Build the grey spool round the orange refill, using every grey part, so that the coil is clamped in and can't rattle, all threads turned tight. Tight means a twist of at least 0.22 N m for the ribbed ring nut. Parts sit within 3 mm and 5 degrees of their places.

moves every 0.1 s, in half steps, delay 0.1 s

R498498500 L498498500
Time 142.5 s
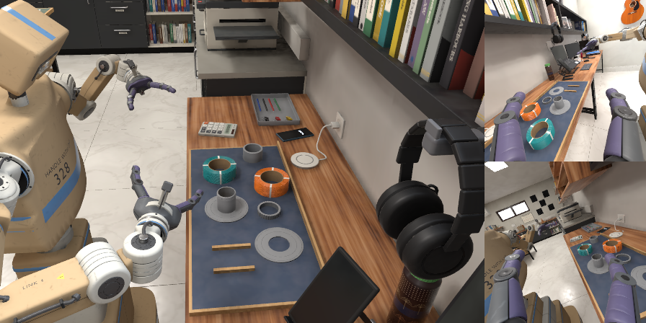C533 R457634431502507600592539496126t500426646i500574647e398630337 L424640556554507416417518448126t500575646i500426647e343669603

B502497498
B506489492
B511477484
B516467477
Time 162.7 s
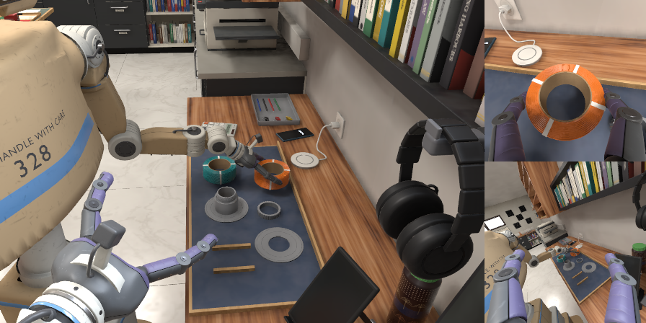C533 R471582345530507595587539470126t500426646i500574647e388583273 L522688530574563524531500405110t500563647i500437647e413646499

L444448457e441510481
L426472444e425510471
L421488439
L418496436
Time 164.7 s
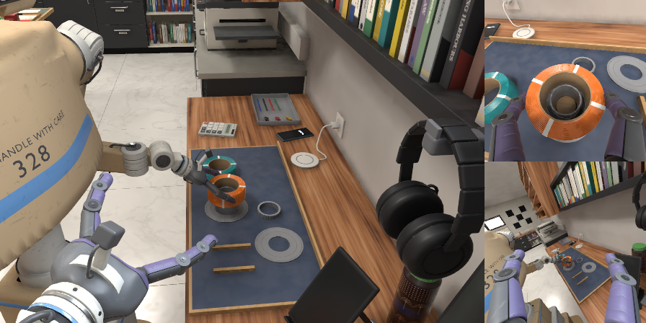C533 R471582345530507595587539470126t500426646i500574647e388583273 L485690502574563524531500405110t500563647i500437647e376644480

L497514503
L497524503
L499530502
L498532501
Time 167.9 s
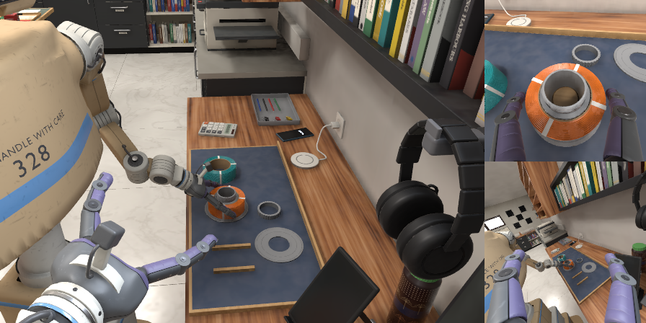C533 R471582345530507595587539470126t500426646i500574647e388583273 L485700502574563524531500405126t500573647i500428647e395637522

L486458496499498502500i500511500e505490517
L491442484496496509500t500491499i500510499e506500498
L505436474494492516500t500500501i500506501e523516477
L526454468492490523500t500488503i500524502
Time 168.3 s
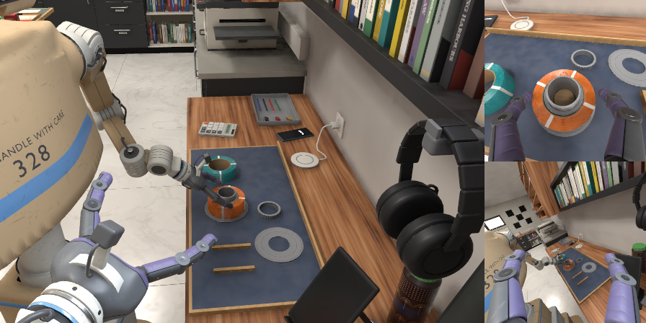C533 R471582345530507595587539470126t500426646i500574647e388583273 L484690499569568525534500406104t500561646i500441647e397637522

L544476463490488530500t500501500i500504500
L551486461486488533500t500492499i500508499e610516448
L553488460484486532500t500495498i500506495e614500462
L552488465486486531500t500491499i500509495e597496452
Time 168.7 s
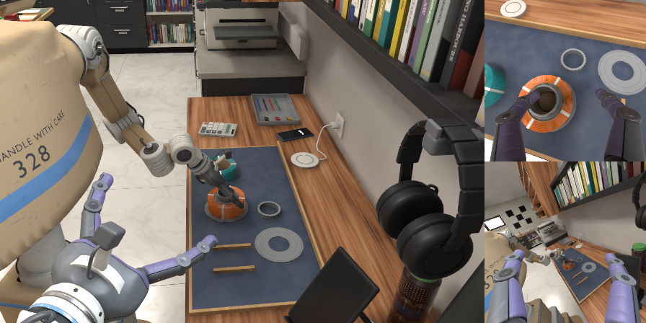C533 R471582345530507595587539470126t500426646i500574647e388583273 L494687490550584523542500409084t500554647i500453647e417641512

L550488465486486531500t500491499i500512487e579500434
L550488463484486532500t500491496i500510486e575498421
L549490466481486530500t500492495i500504494e574490417
L550490465481488528500t500492492i500502495
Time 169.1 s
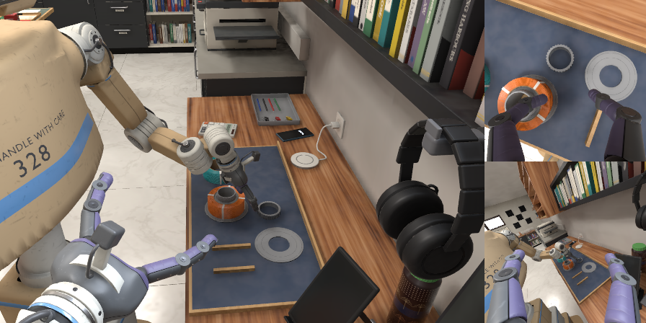C533 R471582345530507595587539470126t500426646i500574647e388583273 L504686482527595517552501414059t500543643i500467633e433640497

L550488465480488526500t500494493
L549488468480486526500t500496494i500502497
L544490471482488524500t500497495
L533494476486492518500t500497495
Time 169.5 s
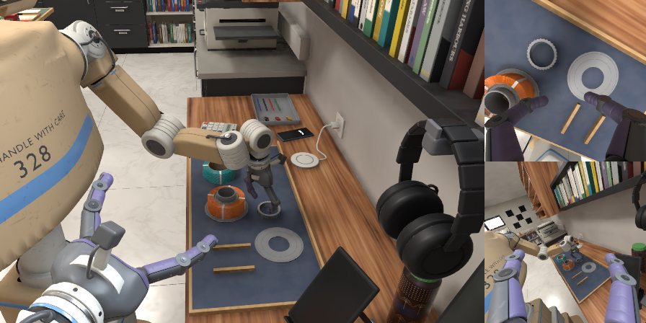C533 R471582345530507595587539470126t500426646i500574647e388583273 L515684474506600505559500420051t500536635i500468631e449631480

L522494481491494511500t500497495
L508494492495496505500t500494500i500510497
Lt500501502i500499500
Lt500499500i500501500
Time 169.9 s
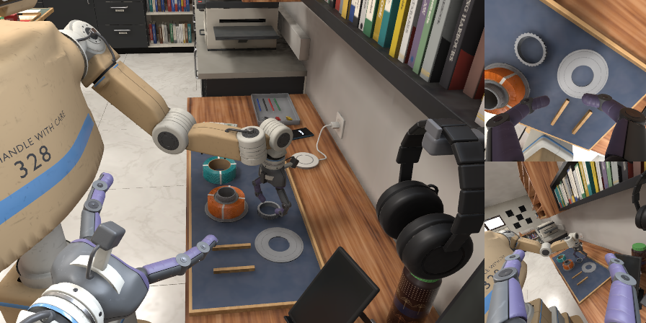C533 R471582345530507595587539470126t500426646i500574647e388583273 L518684471499600500562501421042t500531633i500473629e455625475

Lt500501497i500495501
hold
hold
L497498503
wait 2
R497498503 L497498503
R497506503e507518502 L497506503e509496489
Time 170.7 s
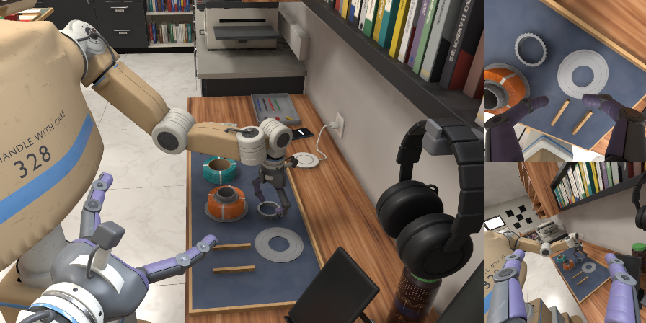C533 R471582345530507595587539470126t500426646i500574647e388583273 L518684472500600500562500421048t500532630i500468630e454625475

R497520503e507532502 L497520503e516502483
R499524502e507538502 L498524501e518506482
R499516502e507530502 L499516502e517498481
Le516484483
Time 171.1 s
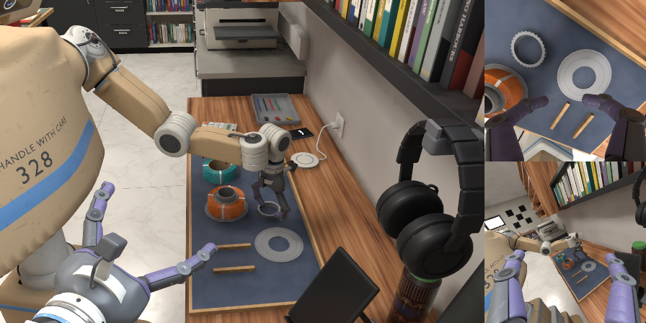C533 R471587345530507595587539470126t500426646i500574647e388589273 L518688472500600500562500421048t500532630i500468630e457626472

hold
R495496504 L496496501
L496498501500500500500
hold
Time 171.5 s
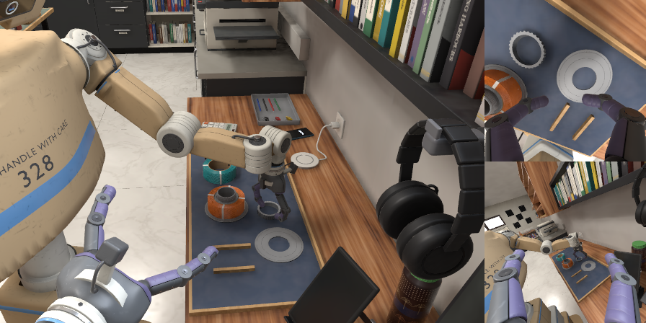C533 R471587345530507595587539470126t500426646i500574647e388589273 L518689472500600500562500421048t500532630i500468630e458625471

L497506503
L495522505
L495544505
L497564505
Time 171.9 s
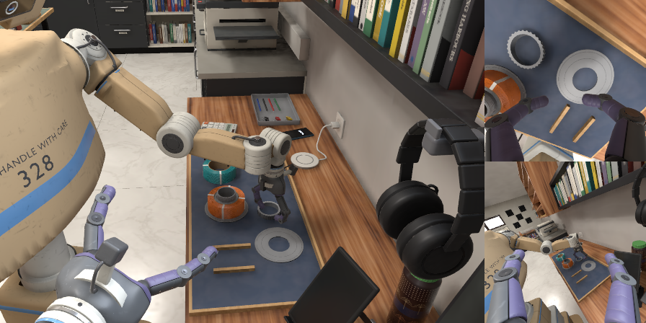C533 R471587345530507595587539470126t500426646i500574647e388589273 L518693472499600500562501421048t500532630i500468630e457625470

L497568503
L498560501
L498542501
L498524501
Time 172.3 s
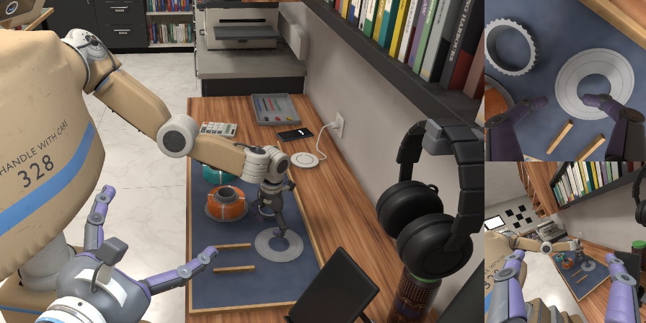C533 R471587345530507595587539470126t500426646i500574647e388589273 L518707472499600500562501421048t500532630i500468630e458624470

L498514501
L499510502
L497506503
L497500503498500499500
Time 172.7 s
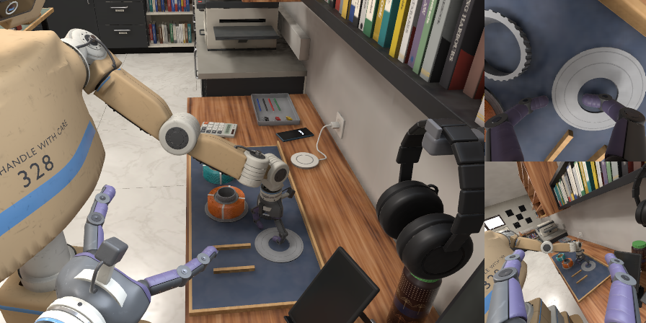C533 R471587345530507595587539470126t500426646i500574647e388589273 L518711472499600500562501421048t500532630i500468630e459624471

hold
hold
Lt500496500i500505500
hold
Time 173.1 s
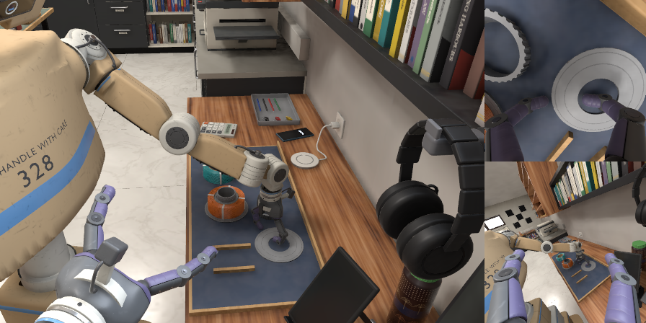C533 R471587345530507595587539470126t500426646i500574647e388589273 L518711472500600499562500421048t500532630i500468630e459624471

hold
Lt500494500i500504500
Li500504500
Li500504500
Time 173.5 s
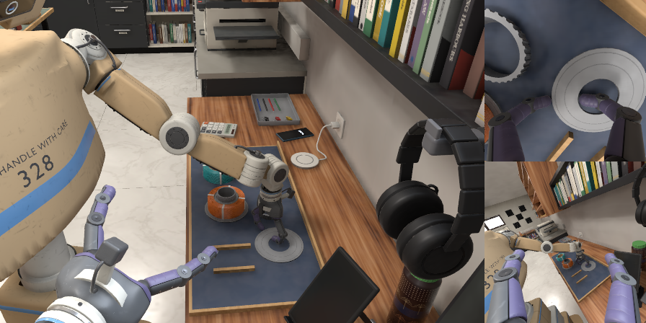C533 R471587345530507595587539470126t500426646i500574647e388589273 L518711472500600499562500421036t500526630i500473630e459624471

Lt500502500i500504500
Lt500500499i500504499
Lt500499499i500504498
Lt500496499i500505498
hold
L496494501i500504499
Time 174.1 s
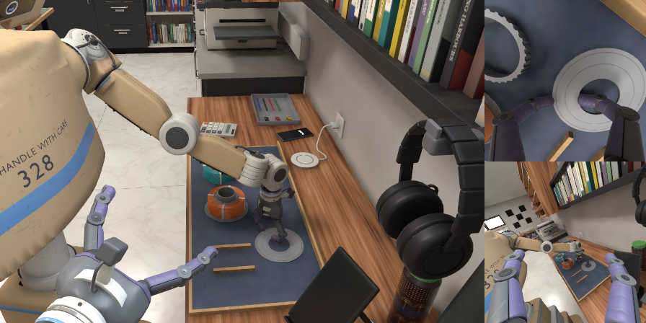C533 R471587345530507595587539470126t500426646i500574647e388589273 L518711472500600499562500421033t500526630i500476630e459624471

L497492503i500505499
L497488503t500496498i500506498
L497480503t500495498i500507498
L494474502t500494498i500508498
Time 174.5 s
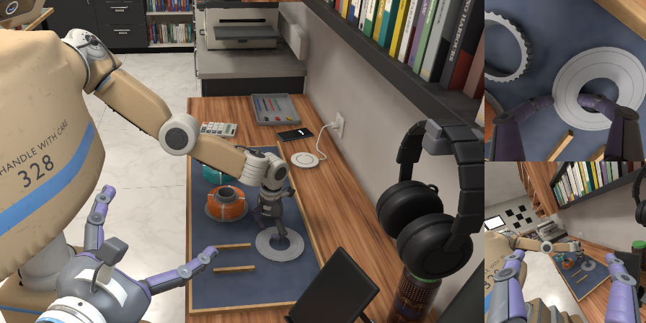C533 R471587345530507595587539470126t500426646i500574647e388589273 L518709472500600499562499421032t500525630i500476630e458625470

L494472502i500509497
L487462497502506499500t500493497i500510496
L475454492502512499500t500492496i500512495
L455466481501522502500
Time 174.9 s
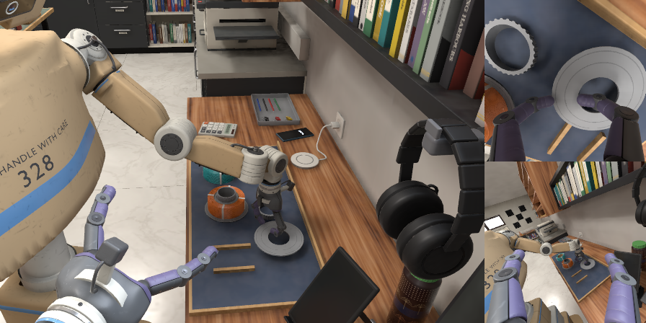C533 R471587345530507595587539470126t500426646i500574647e388589273 L516701471501600500558499419032t500525630i500477630e454628468

L438482472501532502500t500491496i500513495
L431494469501536502500e452550522
L429498468501538502500t500490495i500515494e449550539
L431500469499536502500e450542545
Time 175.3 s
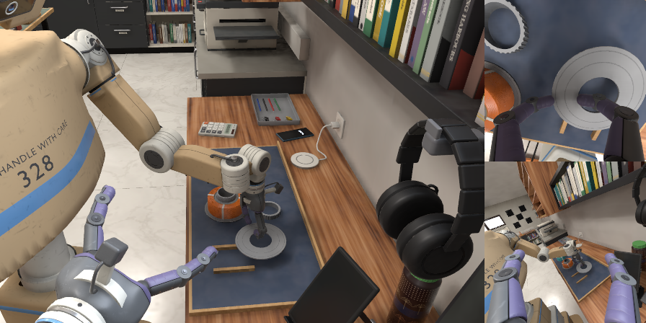C533 R471587345530507595587539470126t500426646i500574647e388589273 L502699464501600501536500407031t500525630i500477631e444639473

L433500469499534502500t500489494i500516492e451536541
L444498476499528502500e461526530
L460498484499520502500
L479498493499512502500
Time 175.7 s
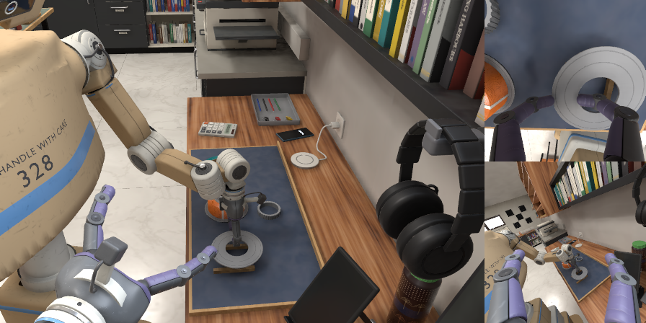C533 R471587345530507595587539470126t500426646i500574647e388589273 L491699458500600500515500401032t500525630i500477631e435645481

hold
hold
hold
L497512503
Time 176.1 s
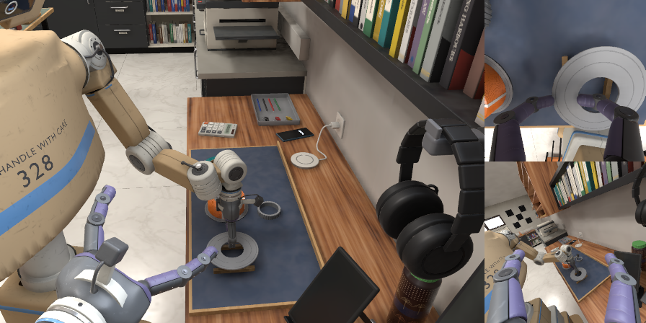C533 R471587345530507595587539470126t500426646i500574647e388589273 L490699458500600500513500401032t500525630i500477631e435645481

L497528503
L496530501
L496524501499500498500
L497516503
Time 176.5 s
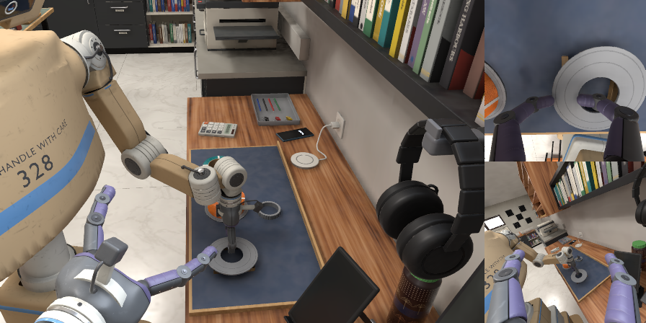C533 R471587345530507595587539470126t500426646i500574647e388589273 L490706458499600499514500401032t500525630i500477631e432646476

L498510501
hold
L499498502
hold
hold
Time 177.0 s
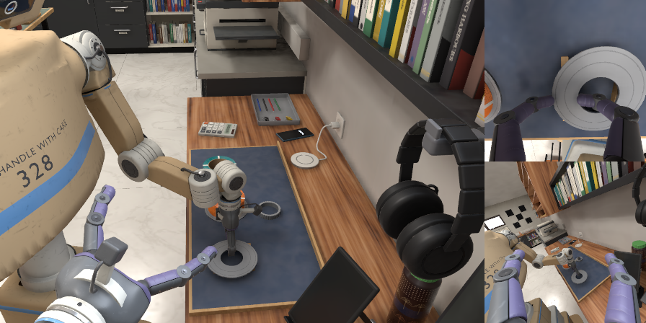C533 R471587345530507595587539470126t500426646i500574647e388589273 L490707458500600500514500401032t500525630i500477631e431646474

Lt500491496i500513495
Lt500497499i500505499
Lt500501500i500499500
Lt500504500i500497500
Lt500506501i500494500
Lt500507500i500491500
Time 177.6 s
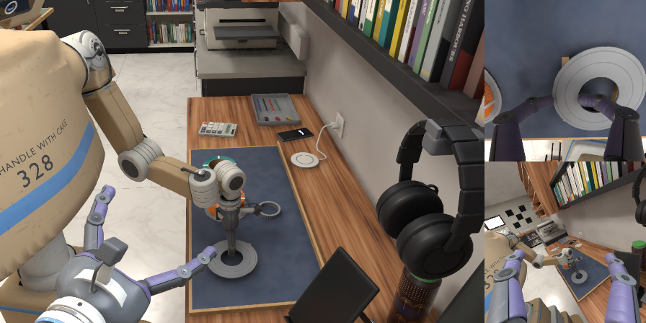C533 R471587345530507595587539470126t500426646i500574647e388589273 L490707458500600500514500401037t500528631i500474631e431646474

Li500494500
hold
L498494501
L499478502
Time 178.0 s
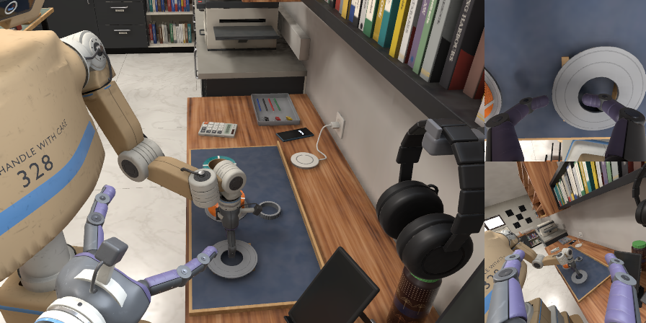C533 R471587345530507595587539470126t500426646i500574647e388589273 L490707458500600499514499401048t500533630i500468631e431646474

L499462502
L499458502
L499462502
L499476502
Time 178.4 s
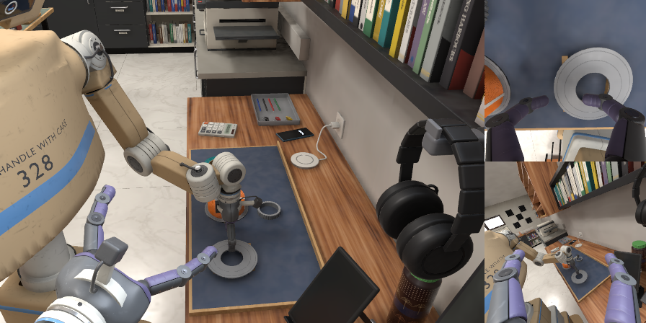C533 R471587345530507595587539470126t500426646i500574647e388589273 L490699458501600500514500401048t500533630i500468631e434645482

hold
L499496502
hold
Li500499500
Lt500509504i500490505
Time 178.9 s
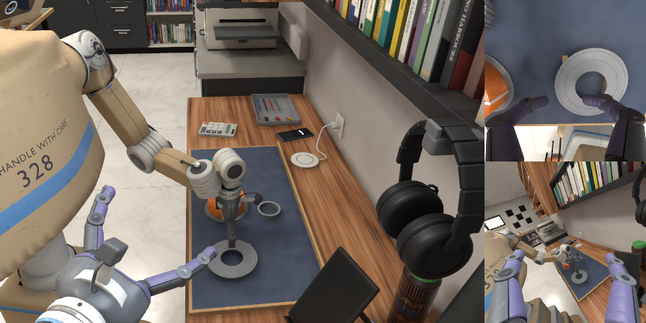C533 R471587345530507595587539470126t500426646i500574647e388589273 L490698458500600499514499401048t500533630i500468631e435645483

Lt500531509i500468511
Lt500552503i500444504
Lt500555492i500443493
Lt500538488
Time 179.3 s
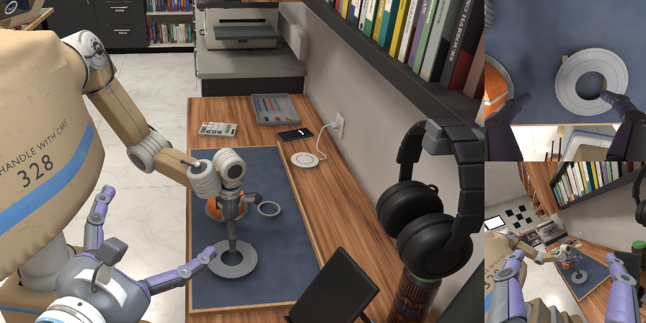C533 R471587345530507595587539470126t500426646i500574647e388589273 L490698458500600499514499401126t500583636i500417639e435645483

Lt500518490i500481489
Li500493495
Lt500502498
Lt500494505i500507504
L498498499502502493500t500488511i500513509
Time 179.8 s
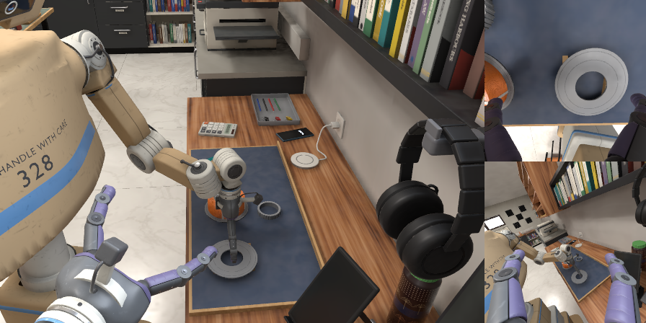C533 R471587345530507595587539470126t500426646i500574647e388589273 L490698458500600499514499401126t500601627i500399630e435645483

L495498495502508485500t500488510i500513508
L493498491502512477500t500499500i500502501
L493498490503514472500t500493504i500513506
L492498486502516470500t500497502i500505503
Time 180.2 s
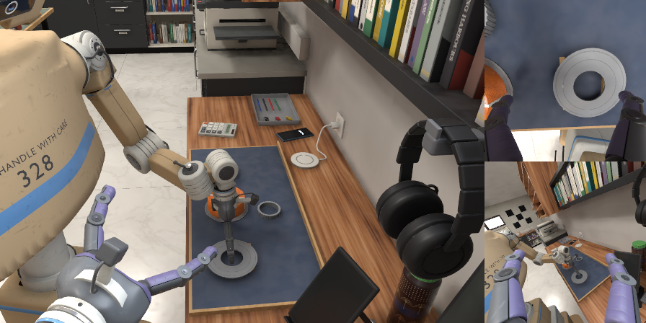C533 R471587345530507595587539470126t500426646i500574647e388589273 L490698457510599500508500400126t500590636i500411637e431647484

L492500486500518469500t500491506i500514507
L494500485499518467500t500488506i500520507
L494498485499516465500t500501500i500496498
L492498486499516465500t500502500i500492498
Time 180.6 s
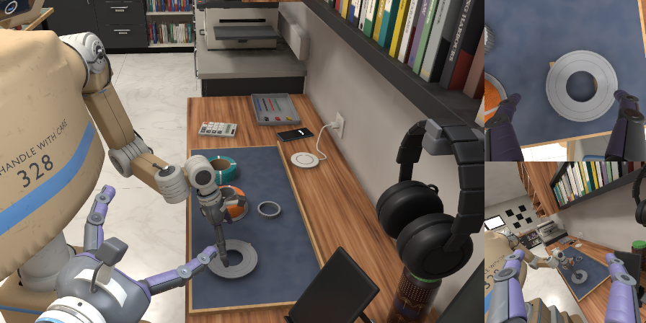C533 R471587345530507595587539470126t500426646i500574647e388589273 L489698453535594497494499400126t500579642i500428645e413652482

L493500490499516465500t500507497i500486495
L495500491497516466500i500494497
L495500489495516466500
L494504487492518465500
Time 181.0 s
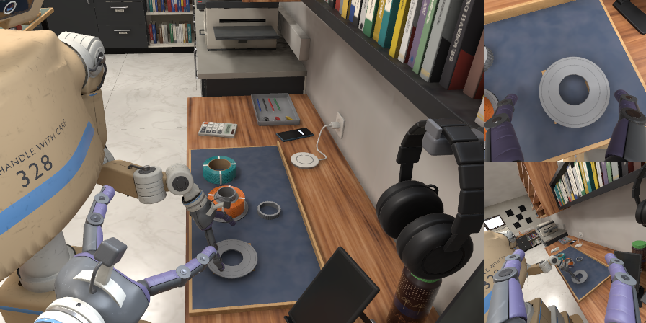C533 R471587345530507595587539470126t500426646i500574647e389589273 L489698450556582490482501402126t500586639i500415640e391652474

L494508487491518467500
L501524487494512477500
L507538490494508487500
L509536495496504493500
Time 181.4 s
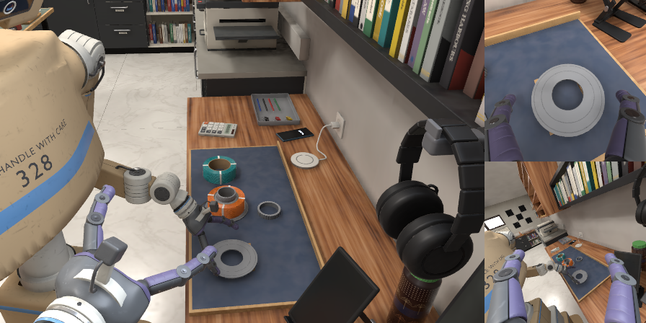C533 R471587345530507595587539470126t500426646i500574647e389589273 L490702447569570481472501404126t500587639i500414639e385651478

L506526498
L502512499
L501502502
hold
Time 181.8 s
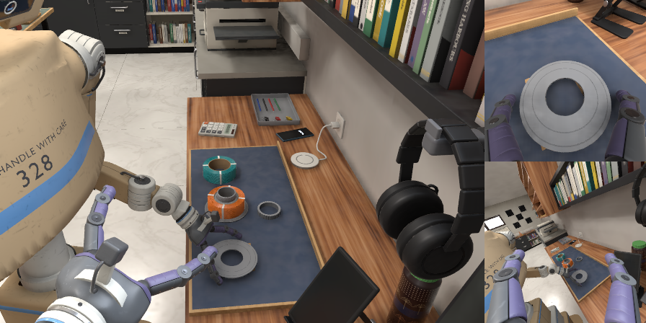C533 R471587345530507595587539470126t500426646i500574647e389589273 L491707446570568479471500404126t500587639i500414639e386651478

hold
Lt500493504i500505503
hold
Li500505503
Lt500497502i500504503
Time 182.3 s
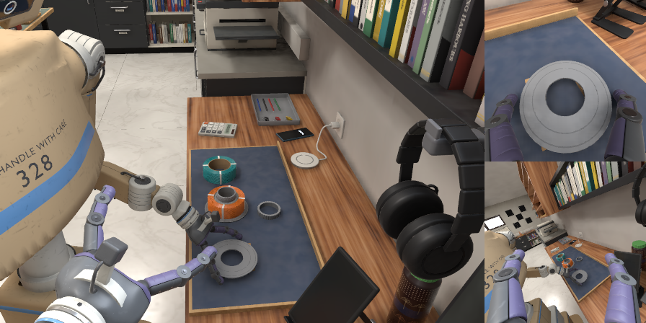C533 R471587345530507595587539470126t500426646i500574647e389589273 L491707446570568479471500404126t500581642i500418642e387651478

Li500504502
Lt500498502i500504503
Lt500497502i500505503
Lt500496502
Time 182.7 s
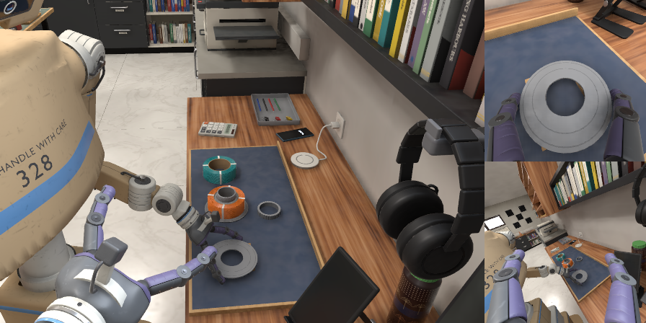C533 R471587345530507595587539470126t500426646i500574647e389589273 L491707446570568479471500404126t500579644i500422644e387651478

Lt500495502i500501501
Lt500497501i500507503
Lt500494502i500516505
Lt500490503i500523507
L499496502i500520506
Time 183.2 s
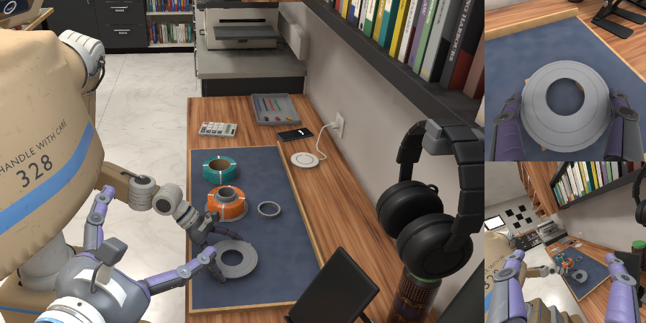C533 R471587345530507595587539470126t500426646i500574647e389589273 L491707446570568479471500404126t500577645i500425646e387651478

L498480501t500487505i500520506
L499458502
L498436507
L496424516500496500500
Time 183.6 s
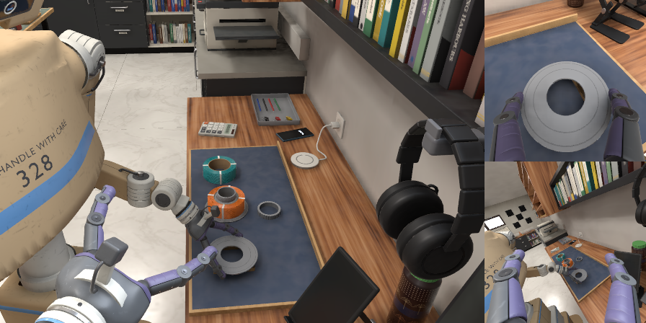C533 R471587345530507595587539470126t500426646i500574647e389589273 L491699447570568479471500404126t500576645i500426646e385651478

L493438543500488500500
L492464575500480500500
L491482592500476500500e482498524
L490492596500474500500e482498526
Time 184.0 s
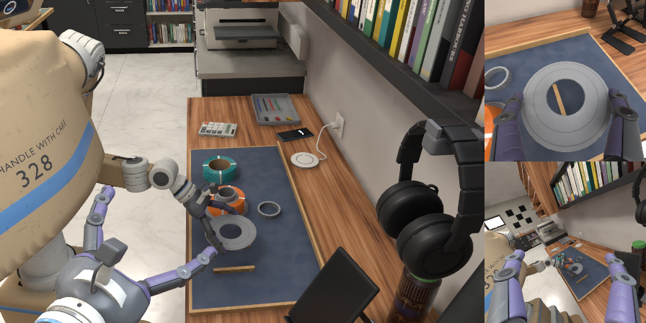C533 R471587345530507595587539470126t500426646i500574647e389589273 L489690460572568488484500401126t500576645i500426646e381650480

L490498596500474500500e483496521
L490498596501474498500e485494519
L490498598502472499500e487494520
L490496596500474500500e493496521
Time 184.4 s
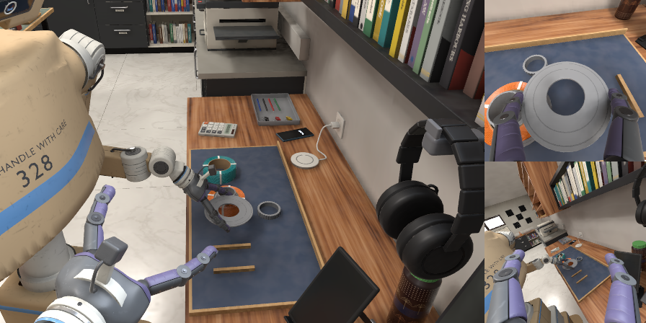C533 R471587345530507595587539470126t500426646i500574647e389589273 L488690481573568503504500400126t500576645i500426646e377649486

L489496593500474500500e493498519
L489498586500476500500
L492498569500482500500
L494498545502488499500
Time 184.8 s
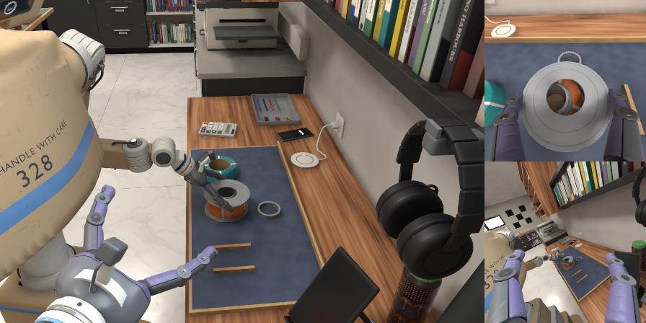C533 R471587345530507595587539470126t500426646i500574647e389590273 L486689499572568514520500402126t500576645i500426646e376648490

L497498526
L498498509500498500500
Lt500487504i500518505
hold
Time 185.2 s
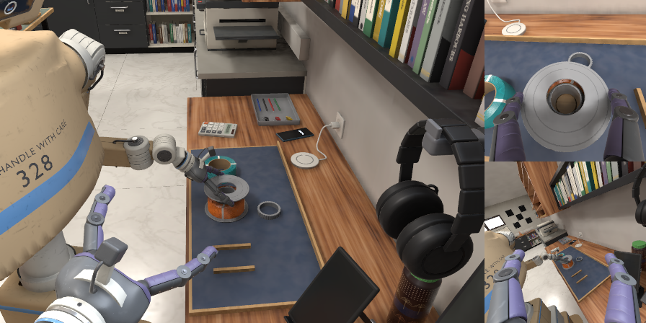C533 R471587345530507595587539470126t500426646i500574647e389590273 L486689502571568517523500403126t500576645i500425646e376648491

hold
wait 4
L499508502501500496500
L499518502500500492500
L496518501
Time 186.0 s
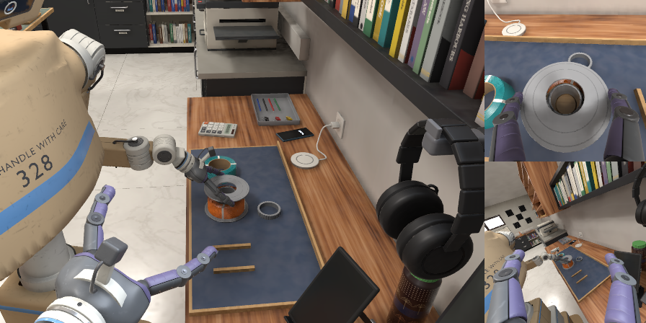C533 R471587345530507595587539470126t500426646i500574647e389590273 L486690502572567517523500403126t500576645i500425646e376648490

L496512501
L499510502
L499510502
L499514502
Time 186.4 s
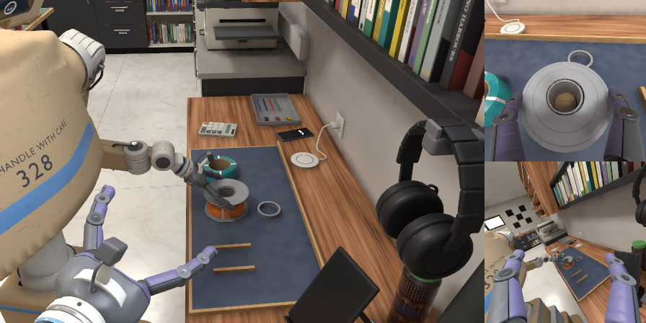C533 R471587345530507595587539470126t500426646i500574647e389590273 L486694502573566517523500403126t500576645i500425646e375648490

L499518502
L499516502
L499512502
hold
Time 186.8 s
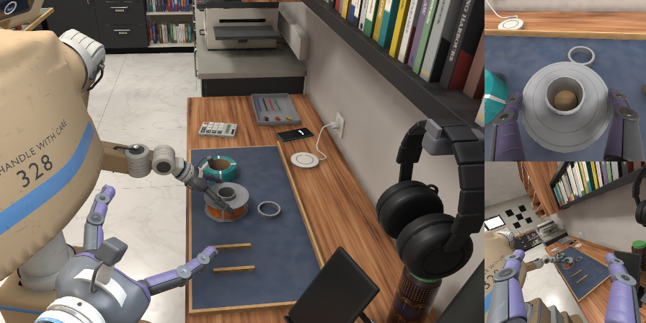C533 R471587345530507595587539470126t500426646i500574647e389590273 L486697502574566517523500403126t500576645i500425646e376648490

L498502501500500500500
hold
hold
Lt500494502i500510503
